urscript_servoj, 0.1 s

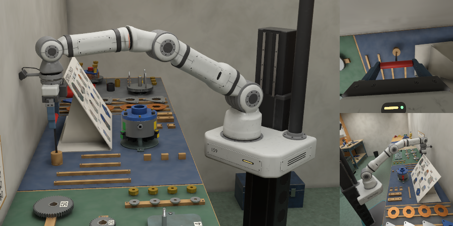R joints 19 53 41 -2 87 20, 732 -238 155, -3 -4 -100, -63 -78 4, 89. Torso joints 439. Base. Camera 1477 1013 611, -68 -67 -29, -71 71 1
servoj([0.3279, 0.9302, 0.7090, -0.0425, 1.5149, 0.3560])
rq_move(49)
set_torso([0.439])
set_base([0.000, 0.000, 0.0000])

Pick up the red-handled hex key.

servoj([0.3323, 0.8924, 0.7016, -0.0381, 1.5565, 0.2960])
rq_move(72)
set_base([0.000, 0.000, 0.0001])
